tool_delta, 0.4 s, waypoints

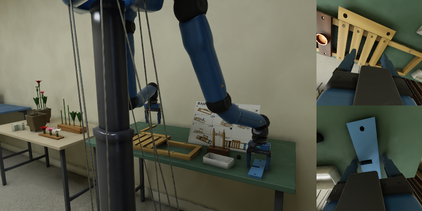R 481 488 1016, 0 100 0, 85 0 -53, 76. L -43 350 1429, 0 100 0, 93 0 -36, 76. Base. Camera 1306, 0 17 99, 100 2 0

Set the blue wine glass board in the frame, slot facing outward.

R499500506500500500460 L500500500 B500500500
